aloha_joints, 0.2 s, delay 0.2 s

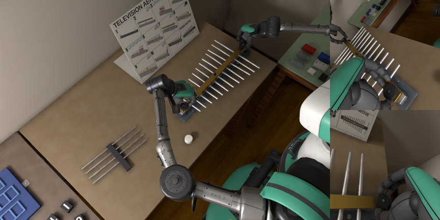R joints 100 81 -94 113 54 -68 67, 533 -389 887, 1 1 -100, 89 -45 0, 27, tips 14 24 124, 25 64 126, 6 67 126, -10 43 55, -22 42 51. L joints 89 28 -76 73 113 -82 -71, 535 38 891, 1 -1 -100, 39 92 -1, 30, tips 9 -26 123, 24 -72 126, 6 -69 125, -10 -41 62, -21 -39 58. Torso joints 195. Base. Camera 233 501 1835, 32 -37 -87, -76 -66 0
[1.556, 0.489, -1.323, 1.274, 1.968, -1.427, -1.238, 0.31, 0.009, -0.026, 0.123, 0.024, -0.072, 0.126, 0.006, -0.069, 0.125, -0.010, -0.041, 0.062, -0.021, -0.039, 0.058, 1.744, 1.406, -1.636, 1.965, 0.951, -1.192, 1.171, 0.28, 0.014, 0.024, 0.124, 0.025, 0.064, 0.126, 0.006, 0.067, 0.126, -0.010, 0.043, 0.055, -0.022, 0.042, 0.051, 0.195, 0.000, 0.000, 0.000]

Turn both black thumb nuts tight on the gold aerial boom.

[1.552, 0.489, -1.326, 1.269, 1.966, -1.432, -1.234, 0.39, 0.015, -0.021, 0.125, 0.024, -0.072, 0.125, 0.006, -0.072, 0.126, -0.010, -0.041, 0.065, -0.021, -0.039, 0.059, 1.745, 1.406, -1.635, 1.966, 0.953, -1.194, 1.171, 0.40, 0.015, 0.020, 0.124, 0.024, 0.073, 0.125, 0.007, 0.073, 0.125, -0.010, 0.041, 0.061, -0.021, 0.040, 0.054, 0.195, 0.000, 0.000, 0.000]
